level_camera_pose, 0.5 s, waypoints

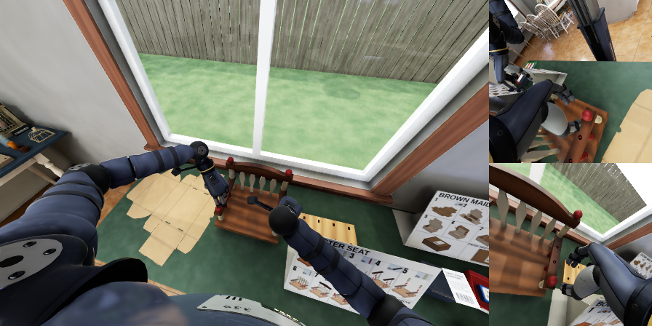R 142 612 265, 0 100 1, 53 -1 85, 42, tips 15 19 124, 23 75 125, 6 76 126, -10 40 65, -21 39 60. L -118 626 337, 0 100 0, -59 0 80, 42, tips 15 -18 124, 24 -75 125, 6 -76 125, -10 -40 66, -22 -40 60. Base. Head 14 49. Camera 877, 0 76 65, 100 0 0
R535653316500600501553499585042t500500500i500500500m500500500r500500500l500500500 L470657334500600500441500580042t500500500i500500500m500500500r500500500l500500500 B500500500 E500500

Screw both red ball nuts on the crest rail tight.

R530641341500600500495500600042 L474644347500600500406500535042
